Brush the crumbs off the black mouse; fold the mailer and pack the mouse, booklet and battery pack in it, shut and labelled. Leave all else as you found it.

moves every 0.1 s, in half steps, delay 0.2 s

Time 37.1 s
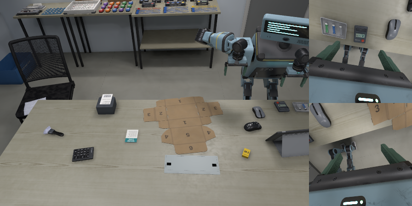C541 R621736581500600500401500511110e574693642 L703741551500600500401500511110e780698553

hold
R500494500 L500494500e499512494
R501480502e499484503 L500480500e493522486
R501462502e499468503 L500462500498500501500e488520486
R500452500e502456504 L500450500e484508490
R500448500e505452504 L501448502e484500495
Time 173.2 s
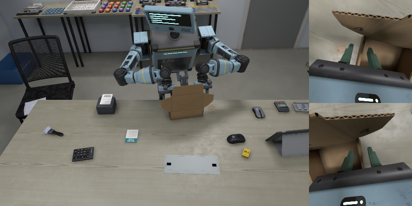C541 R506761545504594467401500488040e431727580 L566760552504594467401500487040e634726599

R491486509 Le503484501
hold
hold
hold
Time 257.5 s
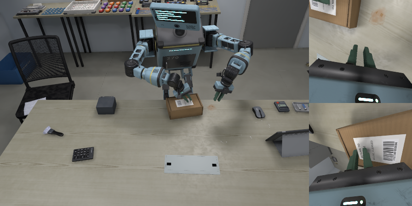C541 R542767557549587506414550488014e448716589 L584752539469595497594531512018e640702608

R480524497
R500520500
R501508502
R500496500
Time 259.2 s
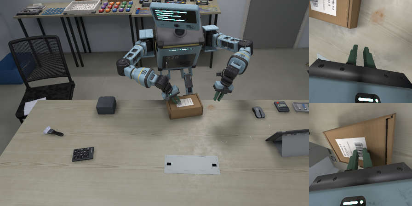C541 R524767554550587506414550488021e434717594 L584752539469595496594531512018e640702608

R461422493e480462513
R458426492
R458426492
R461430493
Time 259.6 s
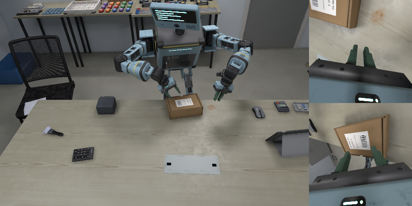C541 R518750553550587506414550488060e430709597 L584752539469595496594531512018e640702608

R476456497
hold
hold
hold
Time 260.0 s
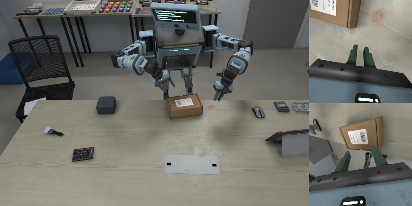C541 R510736552550586506414550488060e427704599 L584752539469595496594531512018e640702608

L527478526500500500540
L556456552500500500540
L571444563498500501537
L564450559
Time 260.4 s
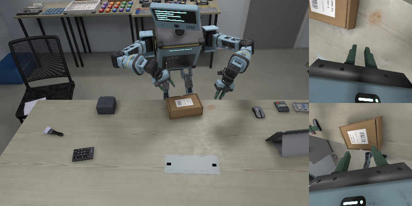C541 R510736552550586507414550488060e427704599 L588749542469595496594531512030e642701609

L539470536
L514490513
hold
hold
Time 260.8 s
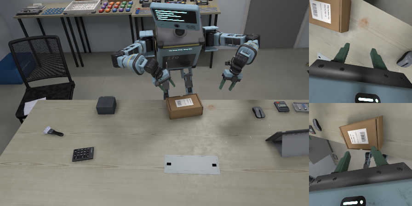C541 R510736552550586506414550488060e427704599 L599741552469595496594531511060e655698621

hold
L500500500
hold
hold
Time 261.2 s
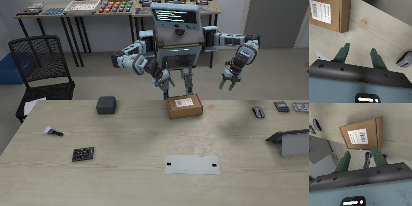C541 R510736552550586506414550488060e427704599 L599741552469595496594531511060e655698621

hold
hold
hold
hold
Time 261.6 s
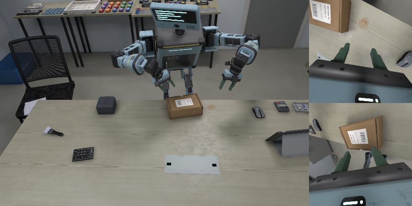C541 R510736552550586506414550488060e427704599 L599741552469595496594531511060e655698621

done
